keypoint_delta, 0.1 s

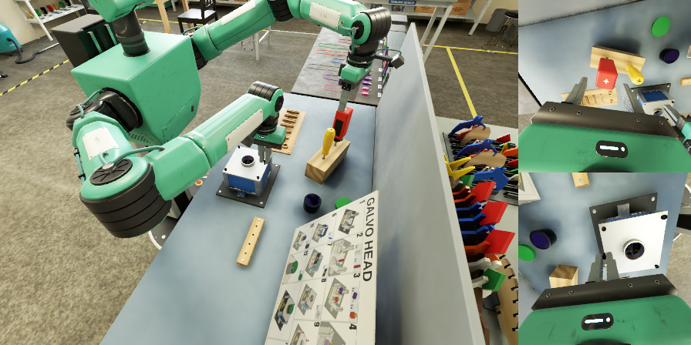R 2 524 512, -1 100 0, -94 -1 34, 8. L 262 415 646, -1 100 1, -63 0 -78, 65. Base. Camera 666, -2 75 66, 100 3 0

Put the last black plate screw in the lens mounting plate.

R510502542493500503508500497 L500500501 B500500500
